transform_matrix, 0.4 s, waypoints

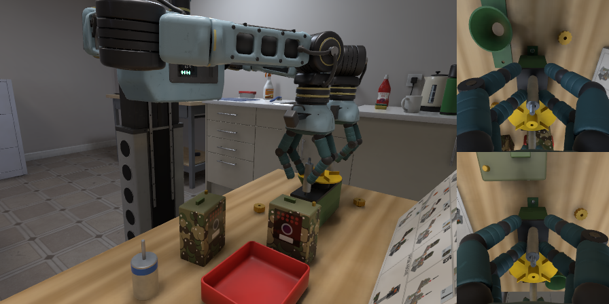R 502 -86 130, 0 0 -100, -100 1 0, 25, tips 19 -21 131, 19 21 131, -19 14 130, -19 -14 130. L 503 92 131, 0 0 -100, 100 0 0, 25, tips 18 21 131, 19 -21 131, -19 -14 130, -19 14 130. Base. Camera 693 -576 298, -60 76 -25, 78 62 2
right matrix: -0.006 -1.000 0.000 0.502 -1.000 0.006 0.001 -0.086 -0.001 0.000 -1.000 0.130; gripper: 0.025; thumb: 0.019 -0.021 0.131; index: 0.019 0.021 0.131; middle: -0.019 0.014 0.130; ring: -0.019 -0.014 0.130
left matrix: 0.005 1.000 0.001 0.503 1.000 -0.005 -0.002 0.092 -0.002 0.001 -1.000 0.131; gripper: 0.025; thumb: 0.018 0.021 0.131; index: 0.019 -0.021 0.131; middle: -0.019 -0.014 0.130; ring: -0.019 0.014 0.130
base: 0.000 0.000 0.000

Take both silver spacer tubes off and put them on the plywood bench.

right matrix: -0.006 -1.000 -0.001 0.492 -1.000 0.006 0.001 -0.090 -0.001 0.001 -1.000 0.231; middle: -0.019 0.007 0.127; ring: -0.019 -0.008 0.127
left matrix: 0.005 1.000 0.001 0.505 1.000 -0.005 -0.001 0.099 -0.001 0.001 -1.000 0.227; gripper: 0.026; thumb: 0.018 0.021 0.132; middle: -0.019 -0.007 0.127; ring: -0.019 0.008 0.127
